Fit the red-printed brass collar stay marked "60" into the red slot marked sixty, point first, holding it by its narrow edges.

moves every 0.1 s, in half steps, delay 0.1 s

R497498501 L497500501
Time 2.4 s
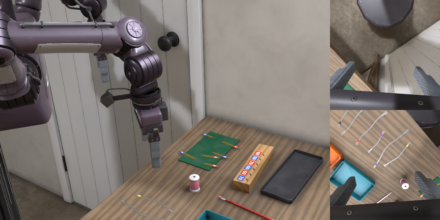C528 R489655484500600500476500597110e419569459 L448646586500600501477499597110e404554649

hold
R498498499501500498500
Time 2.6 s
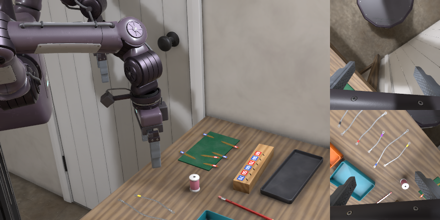C528 R489655484500600500476500597110e419569459 L448647586500600501477499597110e404554649

R498500496504498498500
R496502492505496496500
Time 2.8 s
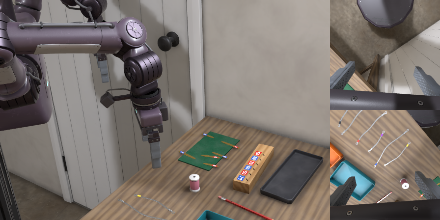C528 R489655484500600501476500597110e419569459 L448647586500600501477499597110e404554649

R495502489507496497500
R496504488509494497500
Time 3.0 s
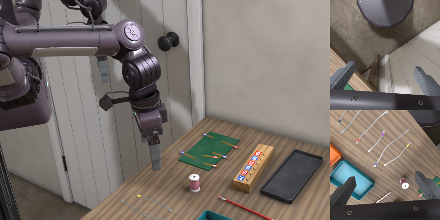C528 R489655483502600503474497597110e417570457 L448647586500600501477499597110e404554649

R497508486513492495500e485530473 L498498503
R496512488515488493500e483538469
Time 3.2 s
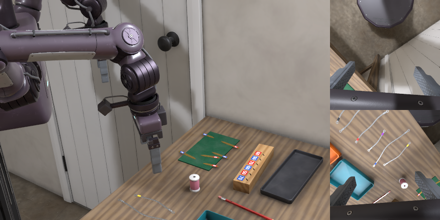C528 R489656481503600508472493596110e415572455 L448646586500600500477499597110e404554649

R497516491515486493500e483540469
R499520494516484491500e484546470
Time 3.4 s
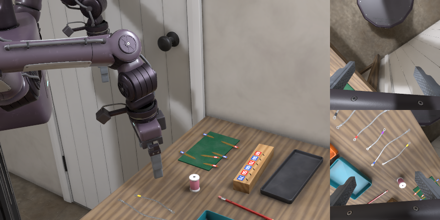C528 R488658480505599514467488594110e413576452 L448646586500600501477499597110e404554649

R500524500518482491500e486552468
R502528508520478489500e490558469
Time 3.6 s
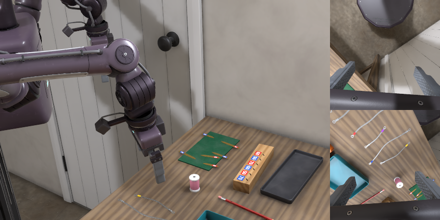C528 R489660479506598519462485591110e411581448 L448646586500600501477499597110e404554649

R503530517521474488500e495562472
R506534526519470486500e501566474
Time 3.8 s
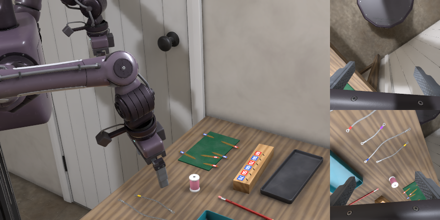C528 R489663480508596527454479586110e410588445 L448646586500600500477499597110e404554649

R509534536520468485500e510568478
R511534547519464484500e518568481
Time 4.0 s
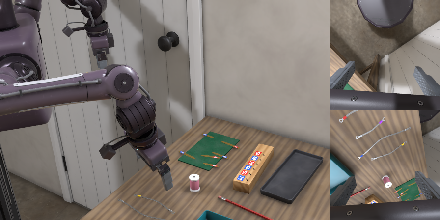C528 R490668484510592538441475576110e409595442 L448646586500600501477499597110e404554649

R513532558518460481500e526566487
R515528566516458480500e533564491
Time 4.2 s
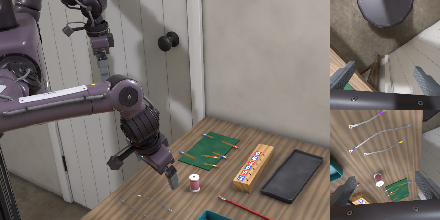C528 R491671487509589544432474568110e411602440 L448646586500600500477499597110e404554649

R516524572515456479500e541558497
R515520576512454476500e548552501
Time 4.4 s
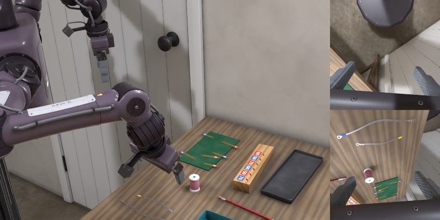C528 R494675497508585553417476550110e415609439 L448646586500600501477499597110e404554649

R516516579510454475500e553542508
R514510578507454476500
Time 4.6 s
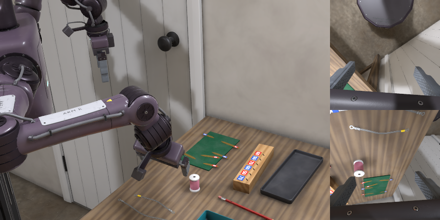C528 R496677505505581558407482533110e420615439 L448646586500600501477499597110e404554649

R511508576503452475500
R510504570501452474500e556518517
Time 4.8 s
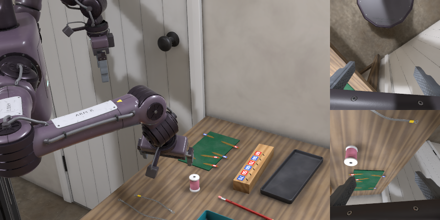C528 R497679514502580560402491515110e426618441 L448646586500600501477499597110e404554649

R509500565501454474500e554504520 Le504500498
R508496559498456474500e551494521
